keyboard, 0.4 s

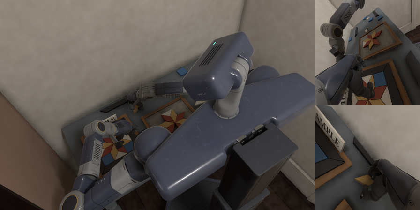R -207 1121 812, 0 100 0, -78 0 62, 24, tips 17 20 107, 16 74 108, 6 43 74, -10 40 66, -21 39 59. L -221 1046 579, 1 100 0, -69 1 -72, 33, tips 16 -14 108, 16 -80 110, 6 -43 74, -10 -40 66, -22 -39 59. Base. Camera 1133, -6 81 59, 100 8 0

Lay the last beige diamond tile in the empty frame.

R> f8 x4 thumb 0 2 0 index 1 -3 -1
